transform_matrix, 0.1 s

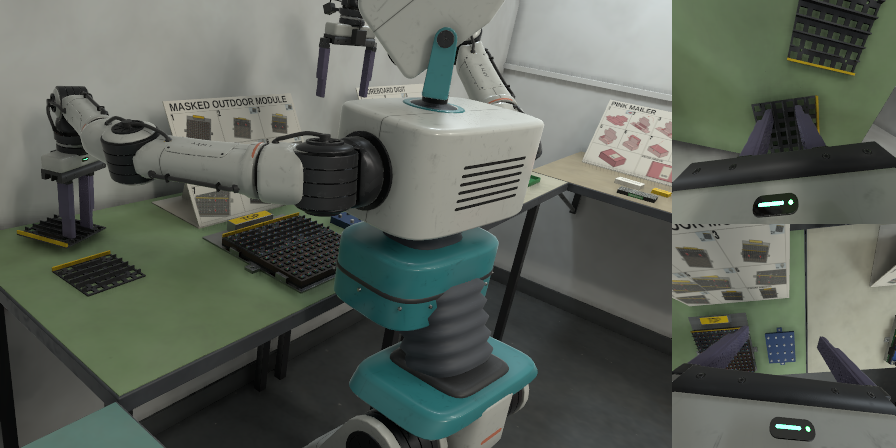R 570 -270 311, 0 0 -100, -9 -100 0, 128. L 620 381 32, 0 0 -100, -52 85 0, 41. Base. Camera -501 755 551, 66 -65 -38, -66 -74 13
right matrix: 0.996 -0.088 -0.001 0.570 -0.088 -0.996 0.002 -0.270 -0.001 -0.002 -1.000 0.311; gripper: 0.128
left matrix: -0.855 -0.519 0.000 0.620 -0.519 0.855 0.000 0.381 0.000 0.001 -1.000 0.032; gripper: 0.041
base: 0.000 0.000 0.000

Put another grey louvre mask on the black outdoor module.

right matrix: 0.996 -0.088 0.000 0.569 -0.088 -0.996 0.003 -0.270 -0.001 -0.002 -1.000 0.312
left matrix: -0.903 -0.429 -0.001 0.603 -0.429 0.903 0.001 0.366 0.001 0.002 -1.000 0.062; gripper: 0.028
